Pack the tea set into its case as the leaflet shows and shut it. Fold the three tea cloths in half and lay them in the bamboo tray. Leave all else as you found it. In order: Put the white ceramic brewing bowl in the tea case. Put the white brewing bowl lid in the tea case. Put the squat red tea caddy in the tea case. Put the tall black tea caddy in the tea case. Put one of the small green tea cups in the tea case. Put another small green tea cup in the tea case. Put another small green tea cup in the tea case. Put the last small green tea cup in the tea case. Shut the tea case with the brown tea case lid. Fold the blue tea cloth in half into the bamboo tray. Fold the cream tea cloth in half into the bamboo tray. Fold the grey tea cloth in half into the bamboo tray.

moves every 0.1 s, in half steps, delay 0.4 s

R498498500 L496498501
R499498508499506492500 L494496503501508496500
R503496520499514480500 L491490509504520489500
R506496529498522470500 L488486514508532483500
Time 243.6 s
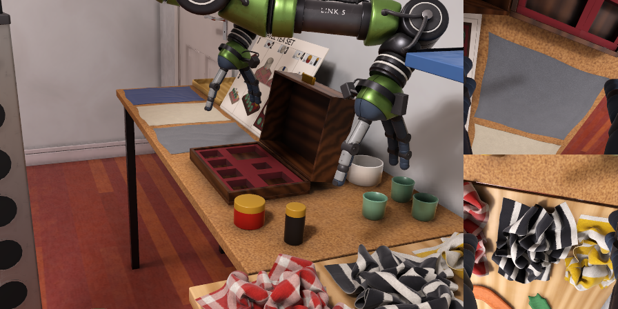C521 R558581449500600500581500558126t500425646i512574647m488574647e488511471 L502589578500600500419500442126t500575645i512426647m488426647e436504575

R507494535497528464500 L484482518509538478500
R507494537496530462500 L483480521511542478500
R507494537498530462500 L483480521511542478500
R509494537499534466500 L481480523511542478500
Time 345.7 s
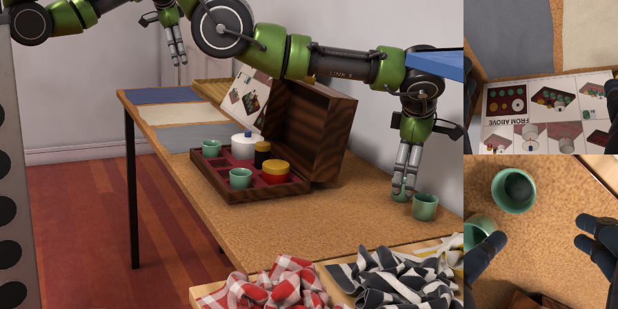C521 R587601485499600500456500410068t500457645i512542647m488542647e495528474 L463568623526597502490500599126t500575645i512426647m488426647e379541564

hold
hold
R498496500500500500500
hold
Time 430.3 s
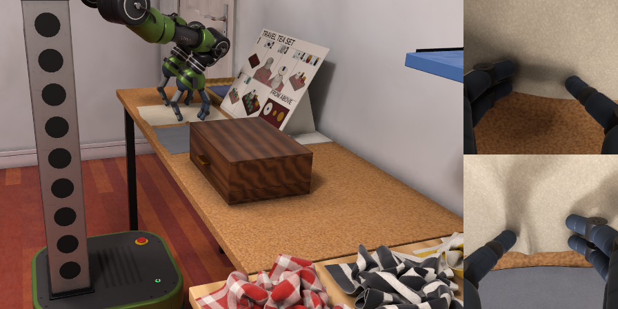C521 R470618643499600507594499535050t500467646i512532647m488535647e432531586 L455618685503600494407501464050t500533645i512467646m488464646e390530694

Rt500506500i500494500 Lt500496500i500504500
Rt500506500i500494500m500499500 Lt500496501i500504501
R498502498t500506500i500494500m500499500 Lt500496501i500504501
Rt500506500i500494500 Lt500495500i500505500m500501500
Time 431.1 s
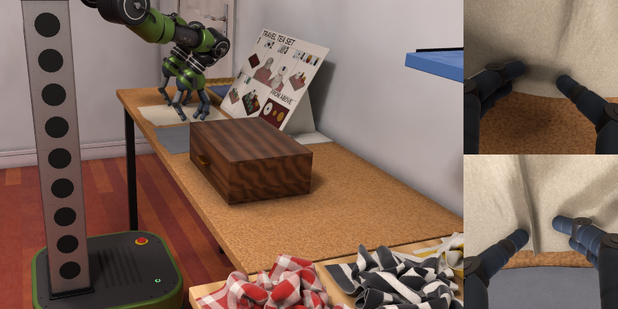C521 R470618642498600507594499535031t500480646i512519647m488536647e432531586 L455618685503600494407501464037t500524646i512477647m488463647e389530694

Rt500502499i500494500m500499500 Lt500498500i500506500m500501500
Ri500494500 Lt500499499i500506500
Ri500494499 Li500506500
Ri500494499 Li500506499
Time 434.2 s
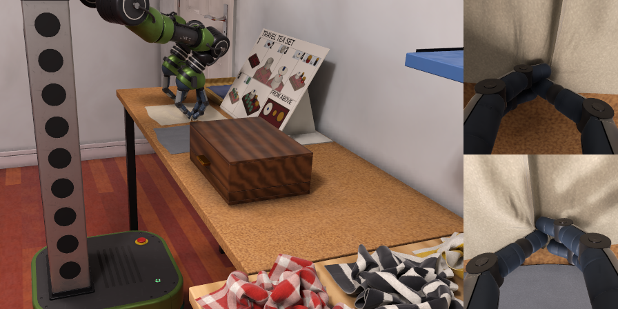C521 R470617642499600507593498535000t500498642i512504647m488513642e431531585 L455617685504600494407502464000t500498640i512501645m488490642e388530694

hold
hold
Li500516489
R498498500
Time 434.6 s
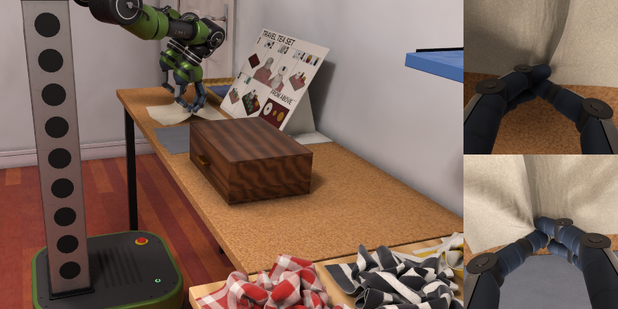C521 R470611642506599510593491535000t500499643i512504648m488513642e428530581 L455612685511599497407509464000t500497640i512501645m488490642e383530694

Lt500487492i500514491m500503499
Lt500493496i500509495m500499501
R498500500 Lt500499499i500505497m500494502
R498502502 L500502500t500505502i500500499m500490503
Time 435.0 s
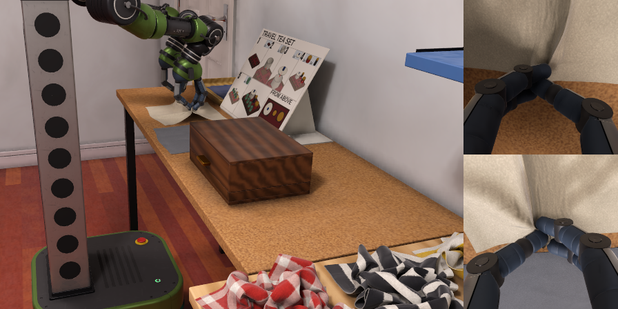C521 R470610642507599511593490535000t500499643i512504648m488513642e427530581 L455611685512599498407510464000t500497640i512501645m488490642e382529694

Lt500508503i500497501m500489503
hold
Lt500508503i500495502m500500501
Lt500507503i500495502m500503501
hold
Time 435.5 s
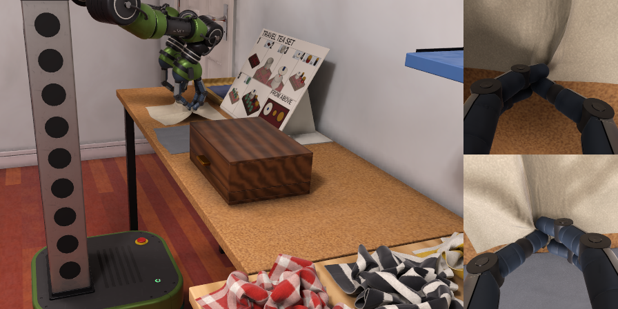C521 R470611643507599511593490535000t500499643i512504648m488513642e427530581 L455611685512599498407511464000t500500641i512499645m488483645e382529694

Lm500504501
Lt500512501i500488501m500504500
L500502500498500502500t500519501i500481500m500495500
L502504500499500504500t500518501i500481500m500492500
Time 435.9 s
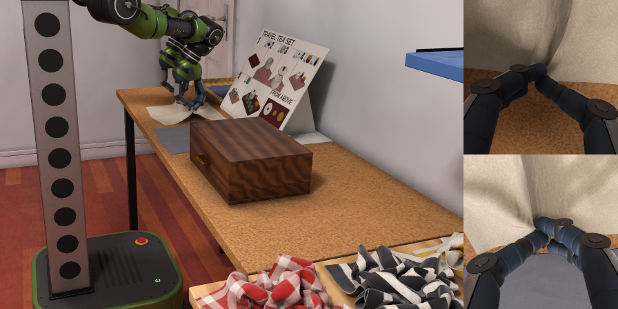C521 R470611643507599511593490535000t500499643i512504648m488513642e427530581 L455611685512599498407511464000t500505643i512496647m488480646e382530694

L504508499497500507500i500488500
L504512499497500507500t500504500i500495500
L504514499497500507500
L502514500499500506500i500500499
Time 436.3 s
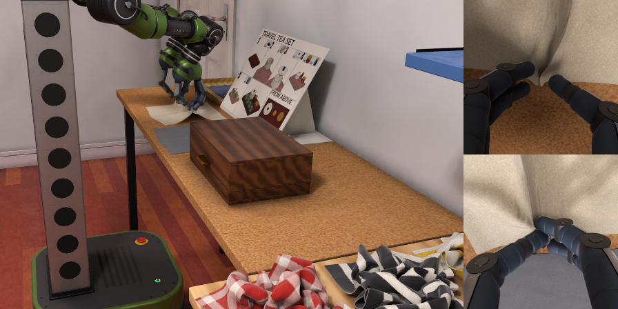C521 R470611643507599511593490535000t500499643i512504648m488513642e427530581 L455611685512599498407510464015t500517645i512486648m488483647e382530694

L502514500499500504500t500499500
L500514498499500504500
L500514498499500504500
L500514498499500504500
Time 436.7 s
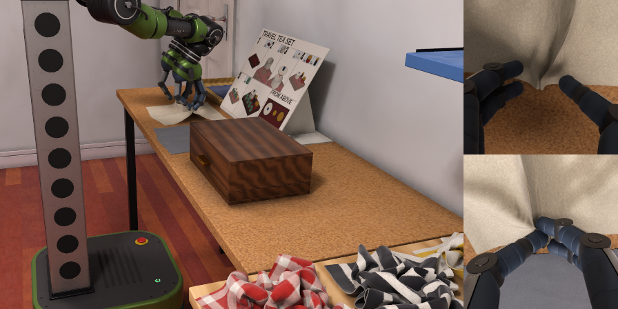C521 R470611643507599511593490535000t500499643i512504648m488513642e427530581 L456613685508600496407506464035t500527645i512474647m488475647e385530694

L502514500499500504500
L500516500
L500514500498500502500
L498514500498500502500
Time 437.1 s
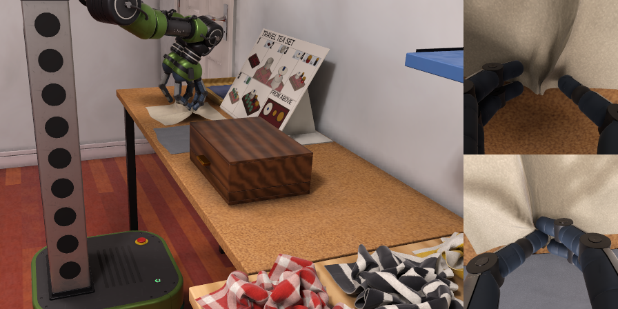C521 R470611643507599511593490535000t500499643i512504648m488513642e427530581 L456615685506600495407503464034t500526645i512475647m488475647e388530694

hold
hold
Lm500499500
hold
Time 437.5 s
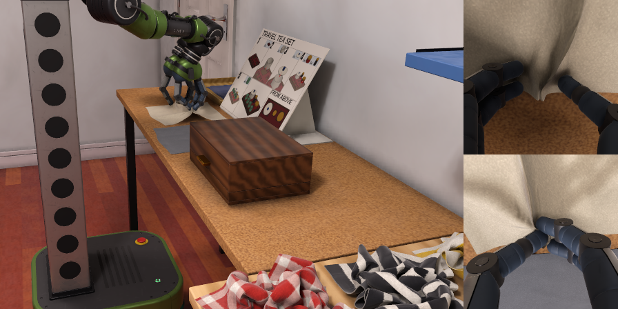C521 R470611643507599511593490535000t500499643i512504648m488513642e427530581 L456618685504600494407501464034t500526645i512475647m488475647e390531694

hold
Lt500496500i500505500m500504500
hold
Lt500496500i500505500
Lt500496500i500505500
Lt500496500i500505500m500504500
Lt500496500i500505500
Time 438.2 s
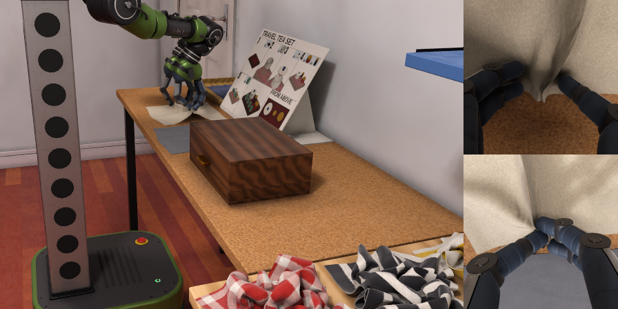C521 R470611643507599511593490535000t500499643i512504648m488513642e427530581 L456618685503600494407501464034t500526645i512475647m488476646e391531694

Lt500496500i500505500
Lt500496500i500505500m500500501
Lt500496500i500505500
Lt500495500i500505500
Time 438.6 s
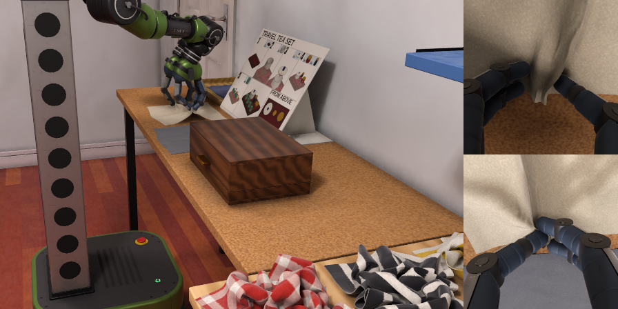C521 R470611643507599511593490535000t500499643i512504648m488513642e427530581 L457618685503600494407501464025t500521645i512482647m488477646e391531694

Lt500495500i500505500
Lt500495500i500505500
Lt500495500i500506500
Lt500495500i500506500
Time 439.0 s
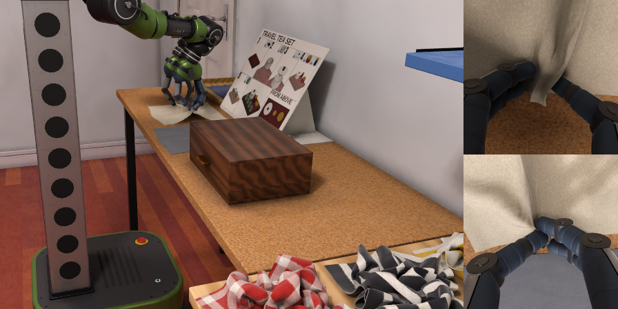C521 R470611643507599511593490535000t500499643i512504648m488513642e427530581 L456618685503600494407501464017t500517645i512488647m488477647e391531694

Lt500495500i500507499
Lt500495500i500507499
Lt500494500i500505499
Lt500498499i500503498m500501499
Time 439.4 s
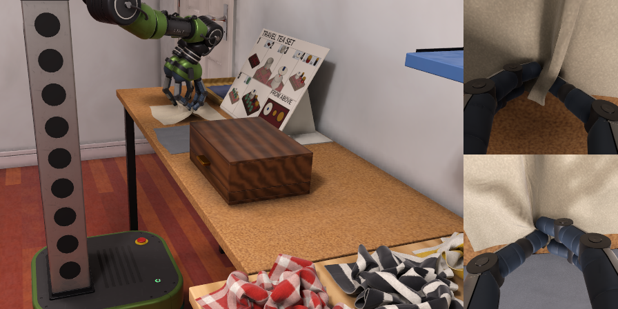C521 R470611643507599511593490535000t500499643i512504648m488513642e427530581 L456618685504600494407501464011t500512646i512492647m488476647e391531694

Lt500488494i500512494m500511497
Lt500478487i500521489m500519494
Lt500472482i500526486m500522492
hold
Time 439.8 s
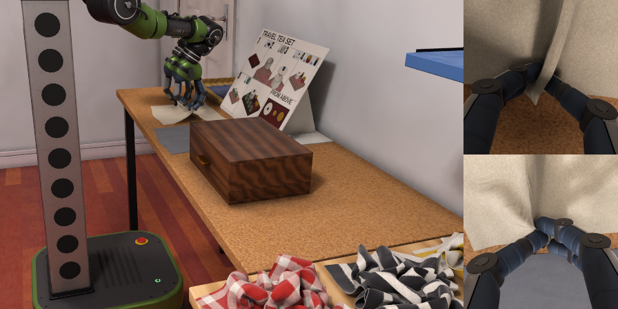C521 R470611643507599511593489535000t500499643i512504648m488513642e427530581 L456618685503600494407501464005t500508647i512495648m488476647e391531694

Lt500475484
L500502500m500510496
hold
L502502502
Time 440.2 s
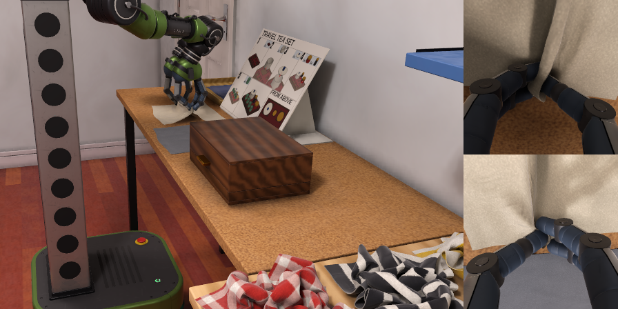C521 R470611643507599511593490535000t500499643i512504648m488513642e427530581 L456618685503600494407501464000t500504644i512496647m488489643e391531694

L502502502
L504502501
hold
L504502501
L505502503
hold
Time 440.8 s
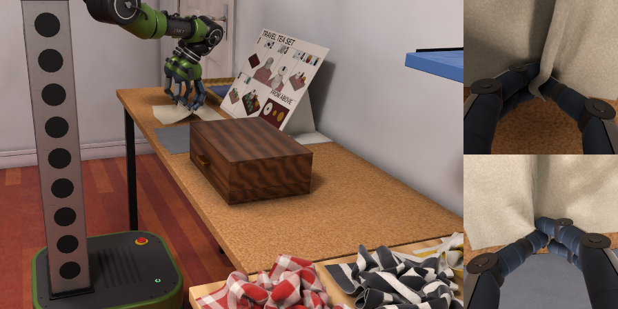C521 R469611643507599511593489535000t500499643i512504648m488513642e427530581 L457618685503600493407500464000t500504644i512496647m488490643e391531694

L505502503
L504502501
L504502501
hold
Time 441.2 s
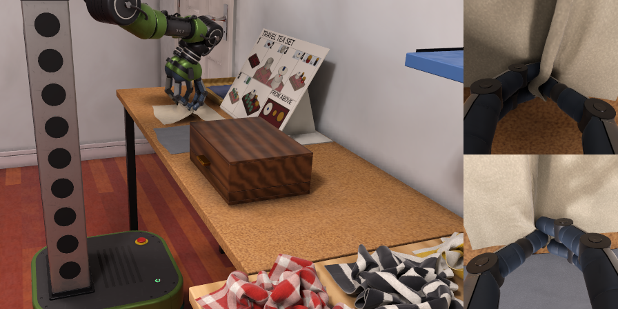C521 R469611643507599511593489535000t500499643i512504648m488513642e427530581 L457618685503600493407500464000t500504644i512496647m488490643e392531694

hold
hold
hold
hold
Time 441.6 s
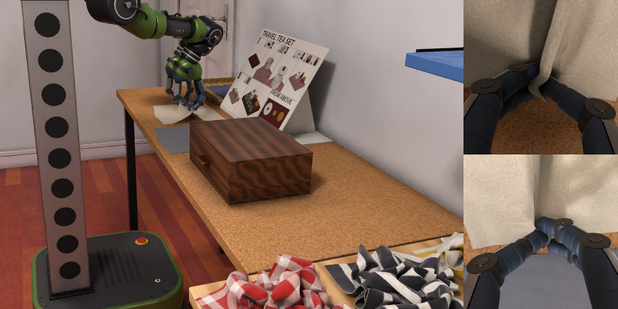C521 R469611643507599511593489535000t500499643i512504648m488513642e427530581 L458618686503600493407500464000t500504644i512496647m488490643e393531694

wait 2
R500494500501502496500 L500492500503500493500
R500484500503502493500 L498480500506500487500
R500472500504500489500 L492464497509500476500
R500462500506500485500 L490450497512498470500
R500450500507500481500 L490438497513498466500
R502442502509502476500 L490430497511498466500
R502436502508502475500 L492426499512500468500
